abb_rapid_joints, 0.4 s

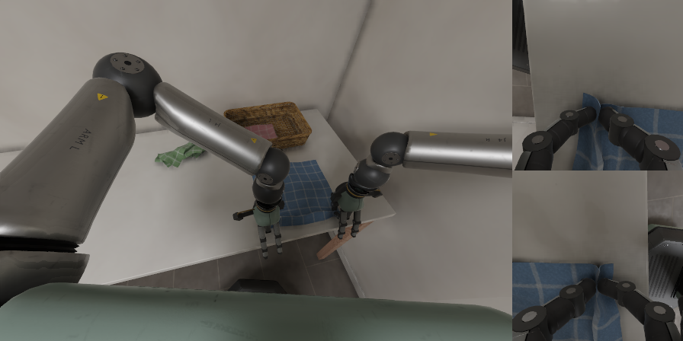R joints 103 55 -122 124 -66 -7 -36, 420 -270 19, 3 2 -100, -98 -20 -3, 0, tips 0 -10 144, 23 87 140, 0 7 145, -23 86 141. L joints 101 3 -115 116 -64 -2 36, 364 -15 19, 2 1 -100, 96 27 2, 0, tips 0 10 146, 23 -103 129, 0 -8 147, -23 -101 130. Torso joints 692. Base. Camera 130 1 612, 61 3 -79, 4 -100 0
T_ROB_R: MoveAbsJ [102.8,55.1,-122.2,123.7,-66.2,-7.0,-36.1], vmax, fine, tool0;
T_ROB_R: g_MoveTo 0.0;
T_ROB_R: Set_thumb [0.0,-10.2,143.9];
T_ROB_R: Set_index [23.0,87.2,140.3];
T_ROB_R: Set_middle [0.0,7.2,144.9];
T_ROB_R: Set_ring [-23.0,86.4,140.8];
T_ROB_L: MoveAbsJ [100.6,3.4,-115.3,116.2,-64.1,-2.2,35.6], vmax, fine, tool0;
T_ROB_L: g_MoveTo 0.5;
T_ROB_L: Set_thumb [0.0,9.7,145.6];
T_ROB_L: Set_index [23.0,-102.7,129.1];
T_ROB_L: Set_middle [0.0,-8.5,147.2];
T_ROB_L: Set_ring [-23.0,-101.3,130.5];
Set_torso [692.1];
Set_base [0.0,0.0,0.0];

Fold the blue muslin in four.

T_ROB_R: MoveAbsJ [105.3,53.7,-120.3,122.9,-69.1,-3.0,-36.1], vmax, fine, tool0;
T_ROB_R: Set_thumb [0.0,-2.0,140.0];
T_ROB_R: Set_index [23.0,79.0,145.0];
T_ROB_R: Set_middle [0.0,-5.2,139.3];
T_ROB_R: Set_ring [-23.0,78.3,144.3];
T_ROB_L: MoveAbsJ [103.5,5.2,-113.9,116.5,-65.0,0.9,31.3], vmax, fine, tool0;
T_ROB_L: g_MoveTo 0.0;
T_ROB_L: Set_thumb [0.0,2.0,143.5];
T_ROB_L: Set_index [23.0,-101.8,130.2];
T_ROB_L: Set_middle [0.0,2.0,143.9];
T_ROB_L: Set_ring [-23.0,-101.6,129.9];
Set_base [0.2,0.0,0.0];
